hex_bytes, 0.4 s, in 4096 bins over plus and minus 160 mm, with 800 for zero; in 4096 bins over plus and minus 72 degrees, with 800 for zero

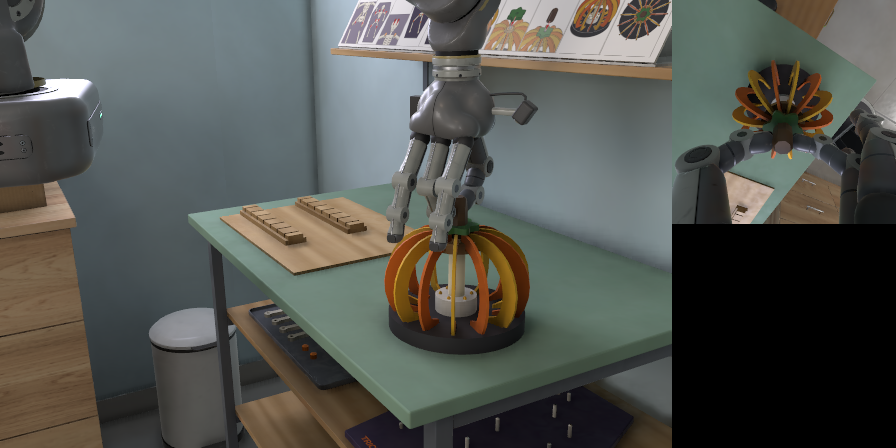R 147 256 884, 0 100 0, -62 0 -79, 19, tips 0 -24 157, 30 95 176, 0 19 159, -30 95 176. Base. Camera 414, -1 29 96, 100 3 0

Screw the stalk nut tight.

8007F97A1800800800D1F80075E82B8008008008008EF854800800800800800800
